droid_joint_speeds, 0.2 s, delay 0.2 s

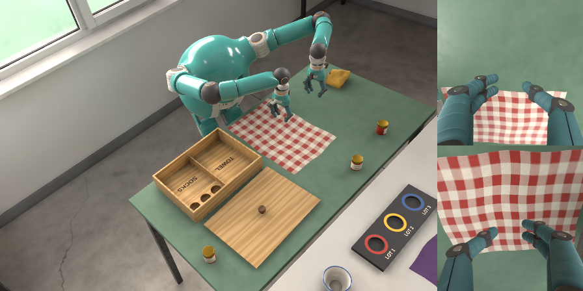R joints 133 28 -82 77 -69 90 65, 482 83 118, -3 0 -100, -98 -19 3, 40, tips 0 -29 145, 12 28 147, -12 28 147. L joints 113 94 -71 115 -72 94 59, 442 311 118, -1 -1 -100, 98 18 -2, 39, tips 0 29 145, 12 -28 146, -12 -28 147. Torso joints 388. Base. Camera 1574 -691 1368, -64 26 -72, 49 86 -13

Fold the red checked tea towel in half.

[0.00, -0.01, 0.00, -0.02, 0.00, 0.00, 0.00, 0.69, 0.000, 0.000, 0.000, 0.000, 0.000, 0.000, 0.000, 0.000, 0.000, -0.01, 0.01, 0.00, 0.00, 0.00, -0.01, -0.01, 0.69, 0.000, 0.000, 0.000, 0.000, 0.000, 0.000, 0.000, 0.000, 0.000, 0.000, 0.013, -0.137, 0.00]
